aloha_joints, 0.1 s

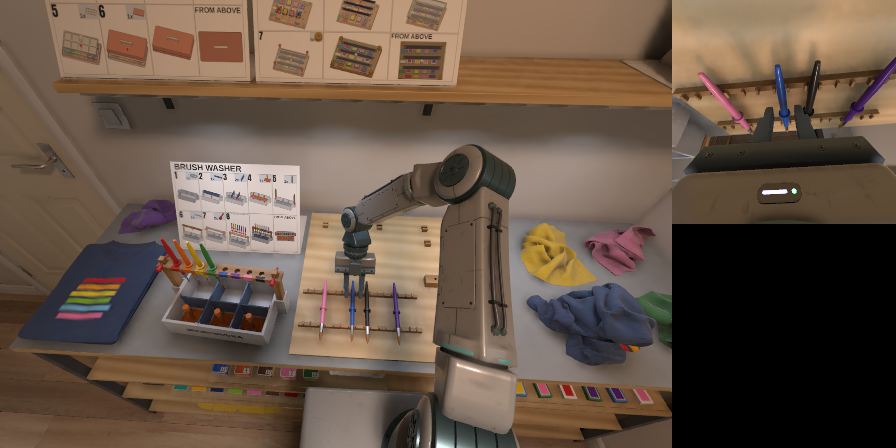R joints 13 60 36 101 -26 60 37, 451 124 53, -50 1 -87, -1 -100 0, 29. Torso joints 610. Base. Camera 5 153 802, 69 3 -72, 5 -100 0
[0.225, 1.045, 0.636, 1.755, -0.457, 1.054, 0.643, 0.26, 0.610, 0.000, 0.000, 0.000]

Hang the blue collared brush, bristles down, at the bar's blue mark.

[0.212, 1.076, 0.616, 1.756, -0.470, 1.021, 0.647, 0.26, 0.610, 0.000, 0.000, 0.000]
